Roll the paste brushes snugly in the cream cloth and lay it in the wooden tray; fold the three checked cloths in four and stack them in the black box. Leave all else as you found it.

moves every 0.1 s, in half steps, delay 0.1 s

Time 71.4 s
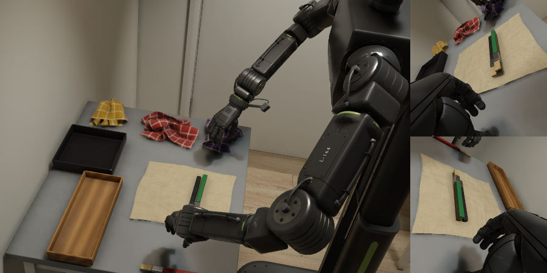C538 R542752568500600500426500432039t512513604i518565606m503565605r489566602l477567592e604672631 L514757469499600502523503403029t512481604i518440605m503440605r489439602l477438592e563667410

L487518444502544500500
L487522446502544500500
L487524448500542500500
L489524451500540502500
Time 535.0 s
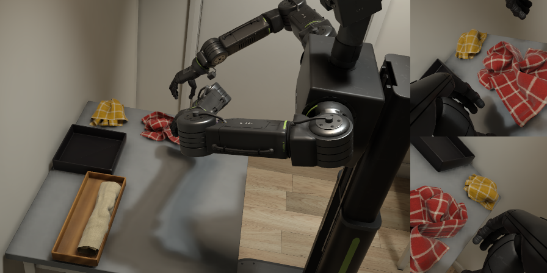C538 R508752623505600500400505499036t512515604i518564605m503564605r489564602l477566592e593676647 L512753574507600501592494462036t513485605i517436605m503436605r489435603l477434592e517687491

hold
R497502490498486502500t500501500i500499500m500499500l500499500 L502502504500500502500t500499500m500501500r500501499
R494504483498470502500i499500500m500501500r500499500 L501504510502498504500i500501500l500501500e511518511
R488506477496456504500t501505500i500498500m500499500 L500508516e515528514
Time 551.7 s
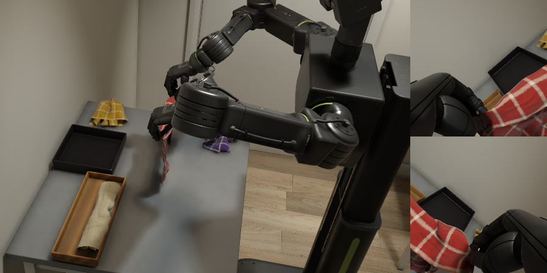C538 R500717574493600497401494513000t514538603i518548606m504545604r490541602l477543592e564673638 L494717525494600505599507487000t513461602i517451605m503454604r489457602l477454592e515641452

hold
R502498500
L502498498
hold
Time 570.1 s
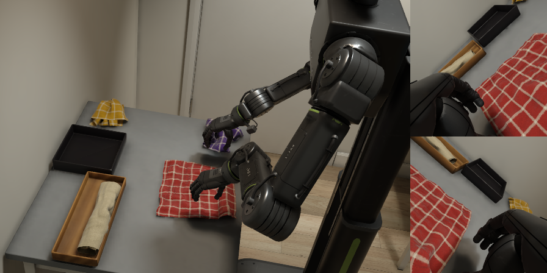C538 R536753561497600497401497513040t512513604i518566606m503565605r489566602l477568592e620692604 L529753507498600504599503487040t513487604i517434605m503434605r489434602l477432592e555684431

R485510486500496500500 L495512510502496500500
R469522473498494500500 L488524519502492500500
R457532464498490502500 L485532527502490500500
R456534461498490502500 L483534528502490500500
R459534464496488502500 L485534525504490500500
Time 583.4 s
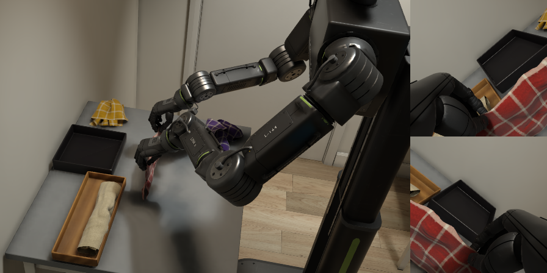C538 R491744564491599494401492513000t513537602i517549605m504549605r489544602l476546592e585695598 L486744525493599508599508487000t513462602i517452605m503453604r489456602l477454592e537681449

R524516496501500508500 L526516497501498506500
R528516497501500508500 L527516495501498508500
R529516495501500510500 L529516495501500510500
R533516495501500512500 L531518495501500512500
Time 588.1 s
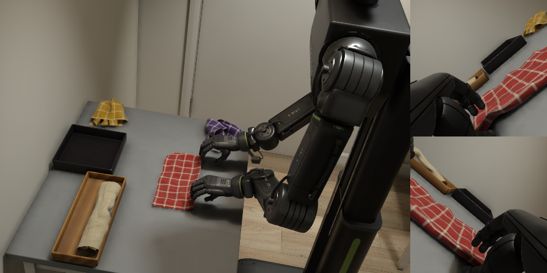C538 R531766558455589498411455506029t513519605i518560606m503560605r489561602l477563592e626696585 L526766518456589513588545487030t512482604i518439605m503439605r489439602l477437592e570697447

R502450496500482484500t500499500i500501500m500501500r500501500l500501500e502484560 L507456471496508480500t500503500i500497500m500498500r500498500l500497500
R500454496500480482500t500495500i500505500m500505500r500504500l500504500e477482594 L503458468496508480500
R501464494502478480500t500499500i500501500m500501500r500501500l500501500e457482606 L501460468496508480500m500499500
R499474494502472480500t500496500i500504500m500504500r500504500l500504500 L495464465494510483500
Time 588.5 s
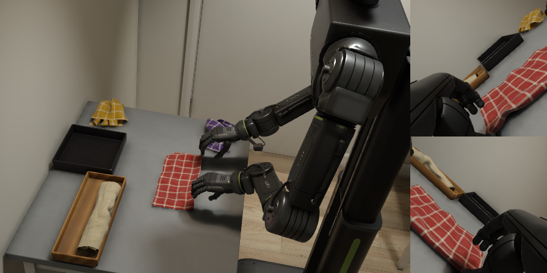C538 R531759558464593494407463497036t512515605i518564606m503564606r489564602l477566592e629693591 L528759514467593512592535482035t512485604i518436605m503437605r489437602l477434592e568693438

R495478491504464482500t500499500i500501500m500501500r500501500l500501500 L494466461493514487500
R487482489506458482500t500497500i500503500m500503500r500503500l500503500 L490470455493516489500
R479484488508456485500i500501500m500501500r500501500l500501500 L489472451493518489500
R469484485508454485500t500497500i500502500m500502500r500502500l500502500 L487472446491518489500
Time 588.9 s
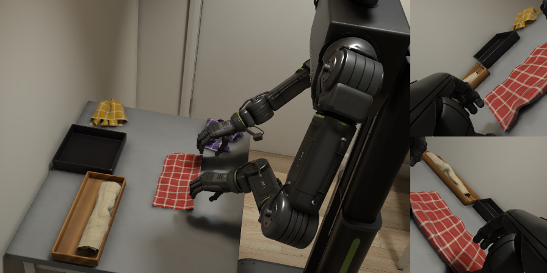C538 R530755556474596490406473479041t512513605i518566606m503566606r489567602l477569592e618690608 L527754507475596511593527474036t512485604i518436605m503436605r489436602l477434592e565688429

R463486484508454485500 L485474444491518489500
R462488482508454485500i500502500m500502500r500502500l500502500 L485474446493518489500
R460490482508454485500t500498500i500502500m500502500r500502500l500502500 L485478446493518489500
R462490480506454484500r500502500 L485480450493518489500
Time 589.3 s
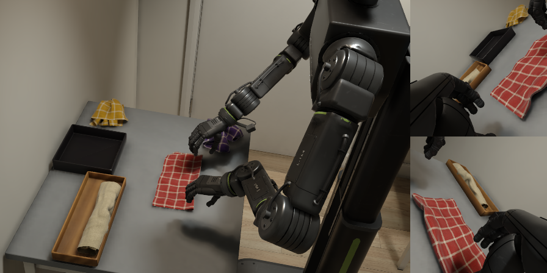C538 R525754553484598490413481455045t512510605i518568606m503568606r489568602l477571592e600685619 L524750499482598509591520464036t512485604i518436605m503436605r489436602l477434592e562680420

R464492480505454486500 L486484454493518489500
R468496483507454489500 L486488460493516491500
R470498483507454493500i500501500m500501500r500501500l500501500 L487490465495516493500e482458474
R472500481505454494500 L487492469496514496500
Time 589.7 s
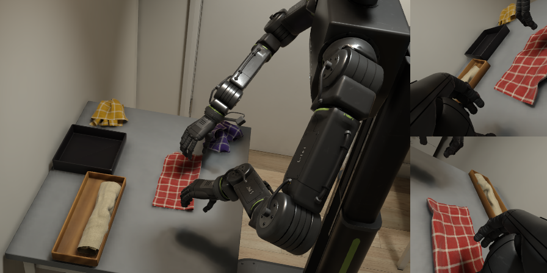C538 R521753550493599490424489436047t512509605i518569606m503569606r489570602l477572592e581678623 L522748492487599506588514455036t512485604i518436605m503436605r489436602l477434592e559672413

R474502481504454496500 L487492471498514496500
R476504480504454496500 L487496473496512496500
R478506480504452496500t500499500 L486496475496512496500
R480510480504452496500 L484496476496512496500
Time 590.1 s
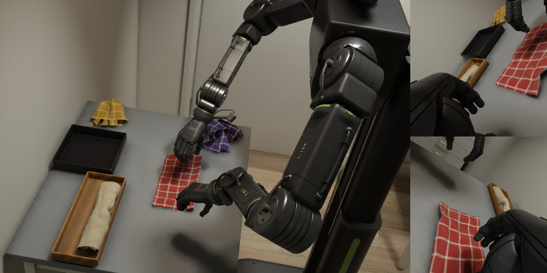C538 R516754546499600492445492417048t512509605i518570606m503570606r489571602l476573592e563669621 L520747487491599505585511448036t512485604i518436605m503436605r489436602l477434592e557667410

R477512486506454499500 L484496478496512496500
R473514493508456501500e364400376 L484498480498512496500
R474512495508458501500e405432388 L485498484498512496500
R486508499508468499500e446464420 L489498489
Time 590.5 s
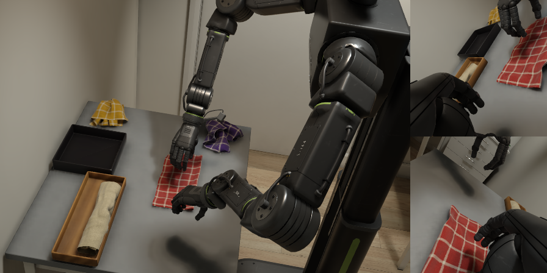C538 R513756543501600494467494406049t512508605i518570606m503570606r489571602l476573592e539654607 L517747484493600504581508442036t512485604i518436605m503436605r489436602l477434592e556663408

R498504500506480497500e474484455 L496496496498506498500
hold
hold
hold
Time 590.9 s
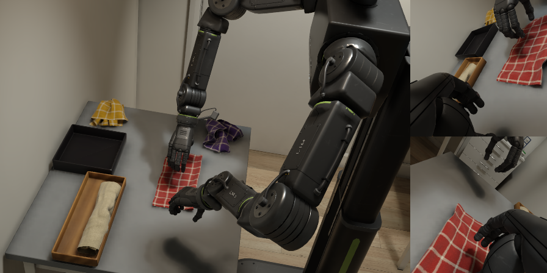C538 R511757543502600497478498402049t512508605i518570606m503570606r489571602l476573592e533650598 L516747482495600504579507439036t512485604i518436605m503436605r489436602l477434592e554661407

hold
L500500500
R502500498
R498510496498496500500
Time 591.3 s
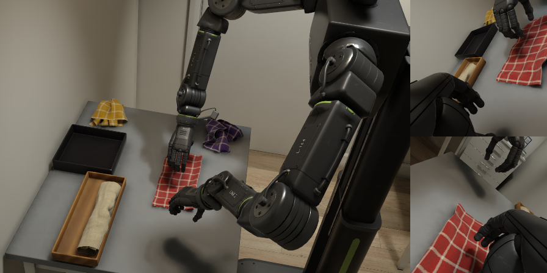C538 R511757542503600497478498402049t512508605i518570606m503570606r489571602l476573592e533650598 L516747482495600504579506439036t512485604i518436605m503436605r489436602l477434592e554661407

R495520491498492500500e497518472
R493526489500488500500e499526468
R493530489500488500500l500499500e501530468
R495530491500488500500t501505500i500498500m500498500e505532470
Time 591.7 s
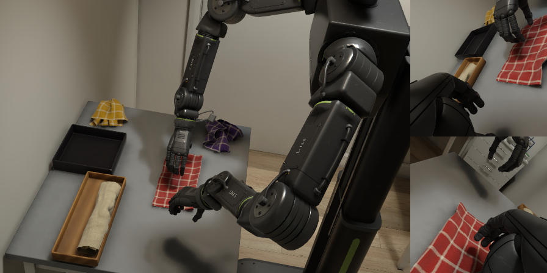C538 R510760541503600497483497402049t512508605i518570606m503570606r489571602l476573592e532652595 L516747482495600504579506439036t512485604i518436605m503436605r489436602l477434592e554661407

R497530494500488500500t500501500i500500499m500499500e507532473
R498528496e508532477
R500528496i500501500m500501500e510532481
R500526498e512532485
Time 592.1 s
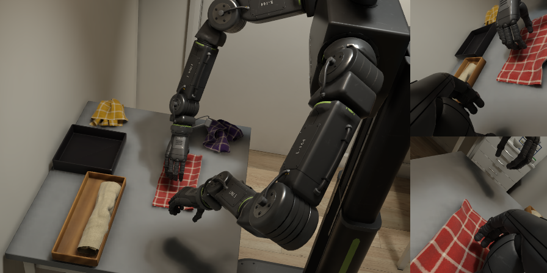C538 R509765540503600497488497401047t512510605i518569605m503569606r489571602l476572592e533657590 L516747482495600504579506439036t512485604i518436605m503436605r489436602l477434592e554661407

R500526500500498502500e513532487
R500526500e514530485
R502524500e512530485
R502518500e509522489
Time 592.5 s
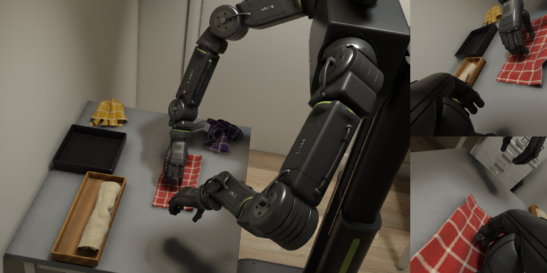C538 R509769540503600497489497401047t512509605i518570605m503570606r489571602l476572592e535662588 L516747482495600504579506439036t512485604i518436605m503436605r489436602l477434592e554661407

Re507514495
hold
hold
hold
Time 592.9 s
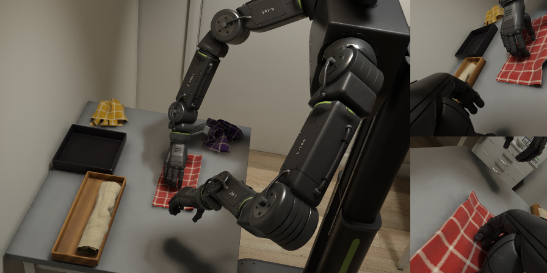C538 R509771539503600497489497401047t512509605i518570605m503570606r489571602l476572592e536664587 L516747482495600504579506439036t512485604i518436605m503436605r489436602l477434592e554661407

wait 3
R502500500
R502502500
R504504500
R504506502
R502506502
R502506502t501500500
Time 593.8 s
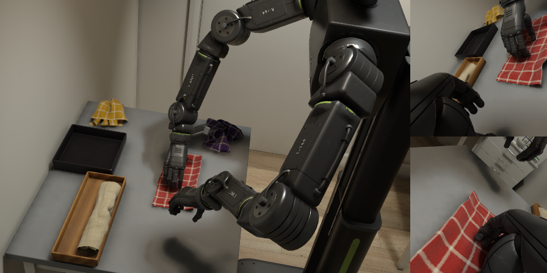C538 R509771539503600497489497401048t512509605i518570605m503570606r489571602l476572592e537665587 L516747482495600504579506439036t512485604i518436605m503436605r489436602l477434592e554661407

hold
Rt501502500i500498500m500497500r500497500l500498500
R502504502t501505500i500497500m500498500r500494500l500494500
Rt501515498i500493499m500496499r500494500
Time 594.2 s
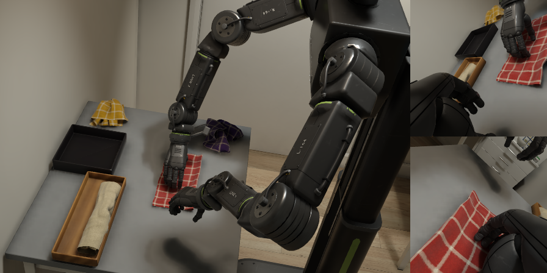C538 R509772539503600498489498401048t512509605i518569605m503569606r489570602l476571592e537665586 L516747482495600504579507439036t512485604i518436605m503436605r489436602l477434592e554661408

R504502502t502525495i500488498m500493498r500495500l500496500
Rt502524495i500488498m500492499r500496500l500497500
Rt501514497i500491499m500493499r500494500l500494500
R502502502500500500500t500502500i500496500m500495500r500493500l501493500
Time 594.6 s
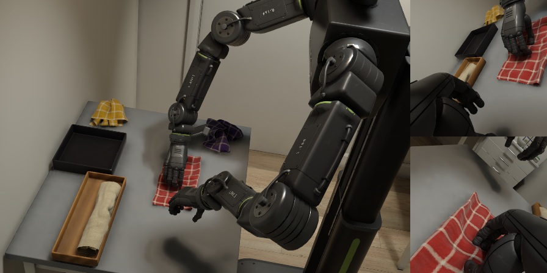C538 R509772539503600497489498401018t514530601i518558604m503562604r489563602l476565592e537665587 L516747482495600504579506439036t512485604i518436605m503436605r489436602l477434592e554661407

Rt499496502m500496500r500493500l501493500
Rt499494503i500500501m500498501r500495500l500495500
R502504502t499494502i500501501r500496500
Rt499495502m500499501l500497500
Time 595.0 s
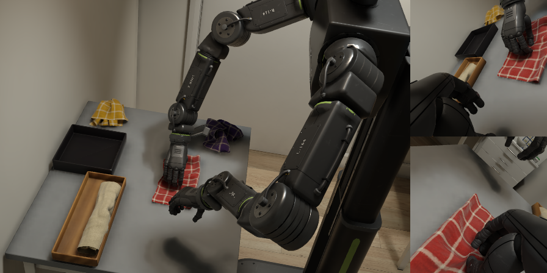C538 R509772539503600497489498401012t514530602i518554604m503557604r489555602l477557592e537665586 L516747482495600504579507439036t512485604i518436605m503436605r489436602l477434592e554661407

Rr500498500
Rt499496502
Rt499494502i500503501m500501501r500502500l500502500
R504504504t499490502i500506501m500504501r500507500l500507500
Rt499488502i500507501m500505501r500509500l500509500
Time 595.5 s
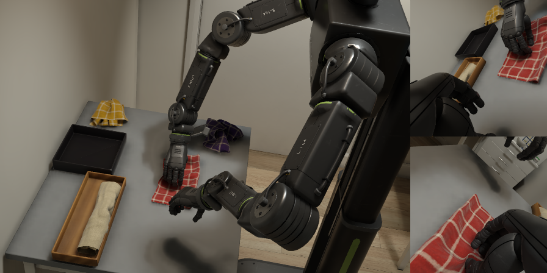C538 R509772539503600497489497401014t514529603i518555605m503557604r489553602l477554592e537665586 L516747482495600504579507439036t512485604i518436605m503436605r489436602l477434592e554661408

R504504502t499487501i500507500m500505500r500508500l500508500
Rt499487501i500505500m500505501r500504500
Rt499487501i500504500
Rt499488501i500502500
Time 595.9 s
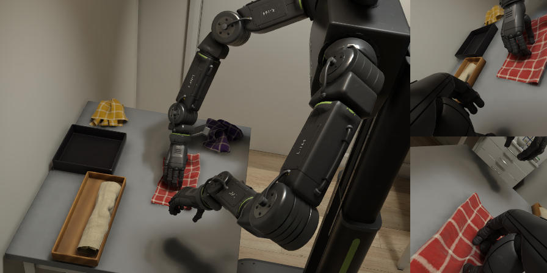C538 R509772539503600497489498401027t513522603i518562605m503561605r489562602l477564592e537665586 L516747482495600504579507439036t512485604i518436605m503436605r489436602l477434592e554661408

R502504504t499494501i500498500m500499500r500498500l500498500
Rt500502500r500495500l500495500
Rt501512498i500493499m500497499
Rt502520495i500490498m500495499
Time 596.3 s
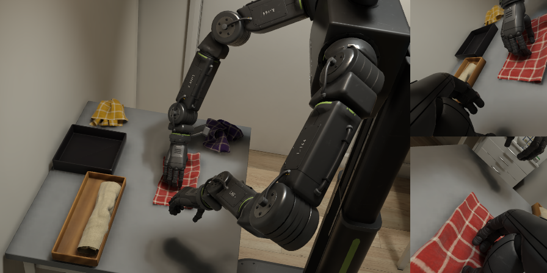C538 R509772539503600498489498401029t513520604i518562605m503561605r489560602l477562592e537665586 L516747482495600504579507439036t512485604i518436605m503436605r489436602l477434592e554661407

Rt502521494i500490498m500495499r500498500l500498500
Rt501515495i500491498m500495499r500497500l500497500
Rt500507498m500496500r500496500l500496500
R504502502t500499501i499496499r500496500l500496500
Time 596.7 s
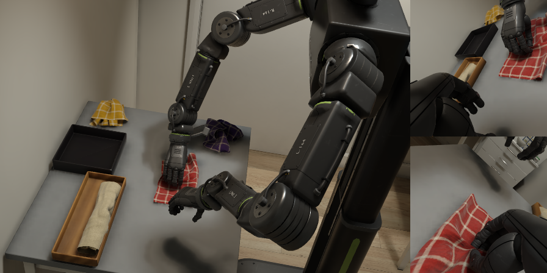C538 R509772539503600497489498401001t514540598i518552604m503555603r489556602l477558592e537665586 L516747482495600504579506439036t512485604i518436605m503436605r489436602l477434592e554661407

R504502502t499495503i500499500m500499501r500496500l500496500
R504504502t499493504i500500501
Rt499493503i500501501r500498500l500498500
Rt499494502r500498500l500498500
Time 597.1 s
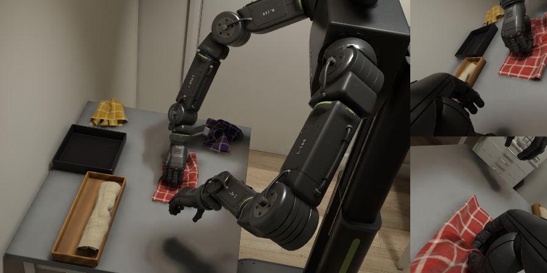C538 R509772539503600497489497401004t513535602i518551604m503553603r489551602l477553592e537665586 L516747482495600504579507439036t512485604i518436605m503436605r489436602l477434592e554661407

Rm500500501r500498500
Rt500495501i500502501m500501501r501500500l501500500
Rt499493502r500503500l500502500
Rt500497501m500502501r500501500l500500499
Rt500506499i500498500m500500501r500499500l500499500
Rt501513495i500494498m500498499
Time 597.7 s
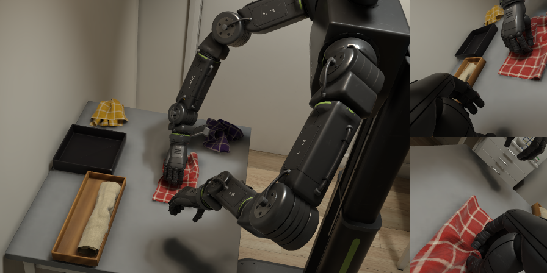C538 R509772539503600497489497401007t513532602i517551604m503553604r490552602l477553592e537665586 L516747482495600504579507439036t512485604i518436605m503436605r489436602l477434592e554661407

R504504502t502516493i500492497m500496499
Rt502513494i500492497r500499500l500499500
hold
Rm500497500
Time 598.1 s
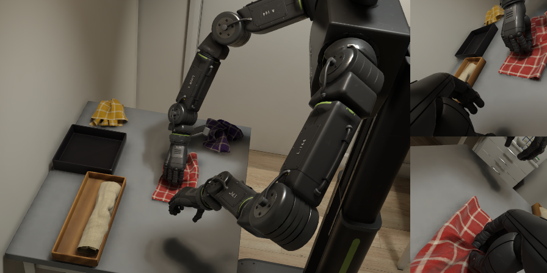C538 R509772539503600497489497401000t513538601i518550604m503551603r490550602l477551592e537665586 L516747482495600504579507439036t512485604i518436605m503436605r489436602l477434592e554661407

Rt502512495i499492498r500498500l500499500
Rt502513494
Ri499491497m500497499l500499500
Rm501496499r500498499l500499500
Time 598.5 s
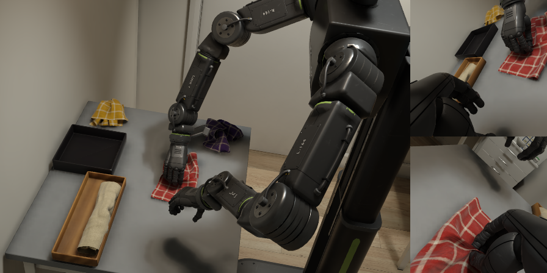C538 R509772539503600497489497401000t513538601i517550604m503550604r490549603l477550592e537665586 L516747482495600504579507439036t512485604i518436605m503436605r489436602l477434592e554661407

Rt502514494l500499500
hold
Ri500490497
Rt502514493m500496499l500499500
Rr500498500
